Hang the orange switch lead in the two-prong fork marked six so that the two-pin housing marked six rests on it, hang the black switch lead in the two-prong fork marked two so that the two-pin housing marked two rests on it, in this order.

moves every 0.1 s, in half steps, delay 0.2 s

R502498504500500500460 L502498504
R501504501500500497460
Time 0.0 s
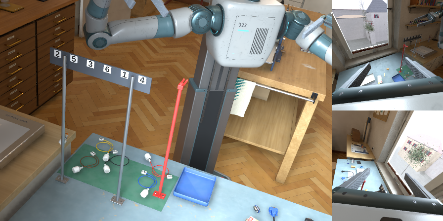C532 R502602551551532420424472441128e455660632 L656621584431536437430489570128e749667625

R503512500500502494460
R501532493501504490460
R501556487502506483460
R494584486503510473467
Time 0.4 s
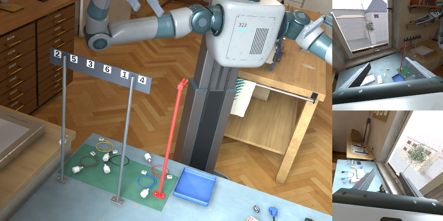C532 R502603551551531420424473441072e455661632 L656621585431536437430489570128e749667625

R487606488505514467500
R476616500509518463500
R464618513512520463500
R449610532517524467500
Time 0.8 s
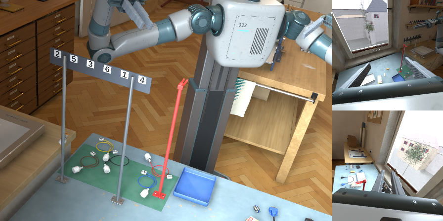C532 R501617548550525417417485446024e460676632 L656621584431536437430489570128e749667624

R437600546521528471500
R427586558524530476500
R417572562527532482500
R411558566528532487500
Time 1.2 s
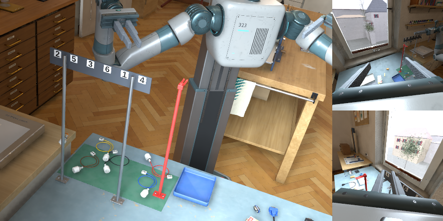C532 R493634552543523413410506457024e469697637 L656621584431536437430489570128e749667624

R407546564531534493500e479490559
R405536560531534498500e464470576
R405526555531536501500e455452580
R406518547531536504500e451438585
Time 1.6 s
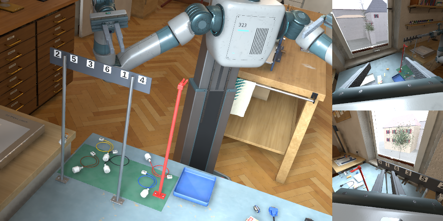C532 R478644562530534411405519475024e470702645 L656621585431536437430489570128e749667625

R409512542532536507500e448426585
R410508532530536511500e451420572
R411504525529536513500e454414563
R412500517529536515500e458412543
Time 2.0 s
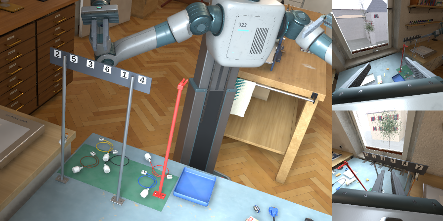C532 R463648569512549414402519497024e463694658 L656621585431536437430489570128e749667625

R414498512529536515500e463412529
R421496504528534517500e467412519
R429496501525530514500e472420507
R445496499521524513500
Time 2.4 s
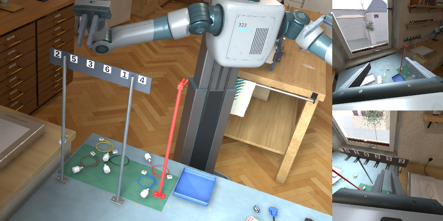C532 R449648572492563423402511519024e456681666 L656621585431536437430489570128e749667625

R460496499513518509500
R476496500507512507500
hold
hold
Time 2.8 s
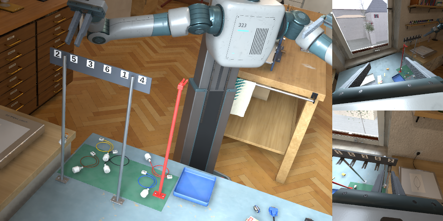C532 R440648571478570432405502532024e452670667 L656621584431536437430489570128e749667624

R500496503
R500496503501500501500
hold
hold
hold
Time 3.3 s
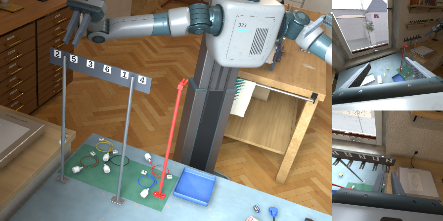C532 R439648571476571433406500534024e452669667 L656621585431536437430489570128e749667624

hold
hold
R503496505
R505494507
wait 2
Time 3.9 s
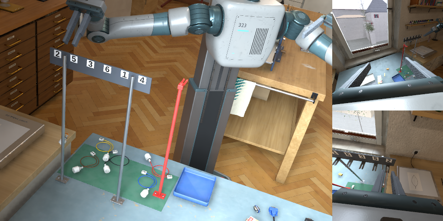C532 R439648571476571434406500534024e452668666 L656621585431536437430489570128e749667624

hold
R500502497500502500500
R498508490500504500500
R494516476500508500500
R491524468497510500500
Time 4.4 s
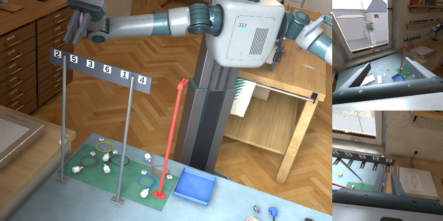C532 R439648571476571434406500534024e452668666 L656621585431536437430489570128e749667624

R490526464497510500500
R488526468497508500500
R490522475
R492520482500502500500
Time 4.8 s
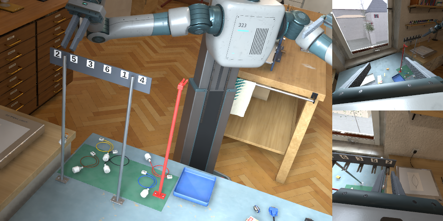C532 R438651567473571435408500538024e452668666 L656621584431536437430489570128e749667624

R495514488
R498508493
hold
hold
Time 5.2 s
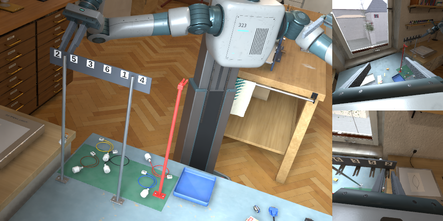C532 R436656562472571435408500540024e452669665 L656621585431536437430489570128e749667624

hold
R503498503500500500476
hold
hold
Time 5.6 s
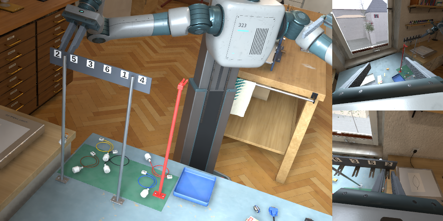C532 R436656562472571435408500540024e452669665 L656621585431536437430489570128e749667624

hold
hold
hold
hold
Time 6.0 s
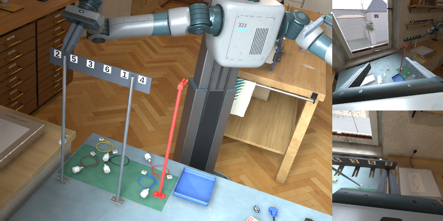C532 R436656562472571435408500540007e452669665 L656621585431536437430489570128e749667624

hold
hold
hold
hold
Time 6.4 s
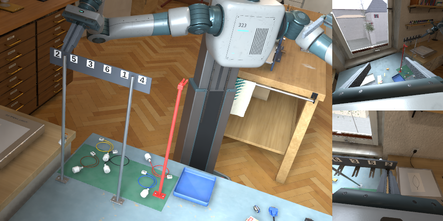C532 R436656562472571435408500540007e452669665 L656621585431536437430489570128e749667624

hold
R500496503
R502492504
R505490510
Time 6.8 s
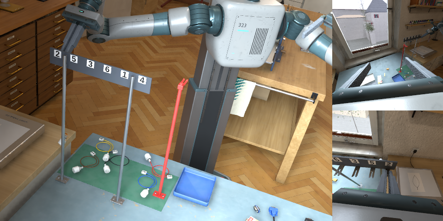C532 R436656562472571435408500540007e452669665 L656621585431536437430489570128e749667624

R508486515
R513486528
R519488539
R528490544
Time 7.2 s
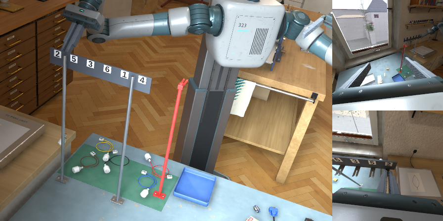C532 R436655563472571435408500540007e452668665 L656621584431536437430489570128e749667624

R536494543500496500500e504510520
R548496533500494500500
R560498517500490500500
R574496499500488500500
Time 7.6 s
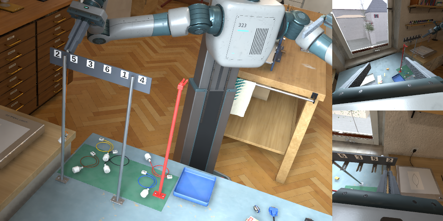C532 R439654568472570435408500540007e453670667 L656621585431536437430489570128e749667624

R583496486501484499500
R589496478501484499500
R592498472501482499500
R592498472500482500500
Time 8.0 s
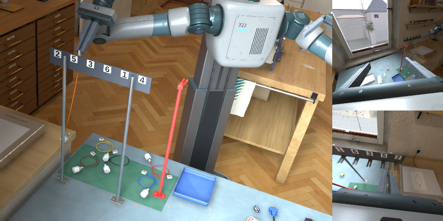C532 R450654569475570433406500535007e453671667 L656621585431536437430489570128e749667624

R592498470500482500500e493474475
R590498468499482499500
R588498468499482499500
R582498469499484499500
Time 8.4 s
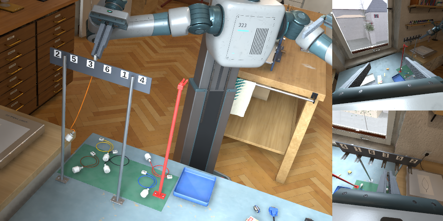C532 R464654564482571432403500526007e452668663 L656621584431536437430489570128e749667624

R571496472500486500500
R554496479500488500500
R538496488
R521498495
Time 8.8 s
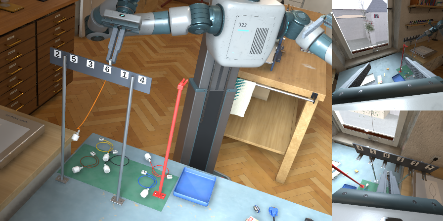C532 R477654558488571430401500517007e451663658 L656621585431536437430489570128e749667625

R511496499
hold
R504496501
hold
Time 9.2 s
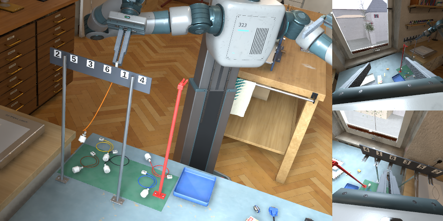C532 R481654556490571430401500514007e451661656 L656621585431536437430489570128e749667625

hold
hold
hold
hold
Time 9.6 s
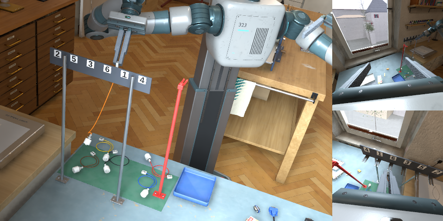C532 R482654556490571430401500514007e451661656 L656621584431536437430489570128e749667625

hold
hold
hold
hold
